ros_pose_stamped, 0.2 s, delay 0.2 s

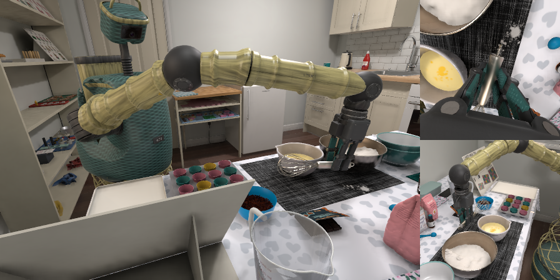R 891 147 94, -11 -5 -99, 71 -70 -5, 23. Base. Camera 963 -565 424, -59 72 -37, 79 62 -5
pose: {position: {x: 0.8910, y: 0.1468, z: 0.0944}, orientation: {x: -0.920, y: -0.386, z: 0.061, w: 0.001}}
gripper: {position: 0.0230}
base: {forward: 0.0000, left: 0.0000, turn_left: 0.000}

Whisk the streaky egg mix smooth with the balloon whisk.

pose: {position: {x: 0.8912, y: 0.1473, z: 0.1041}, orientation: {x: -0.920, y: -0.386, z: 0.062, w: 0.002}}
gripper: {position: 0.0134}
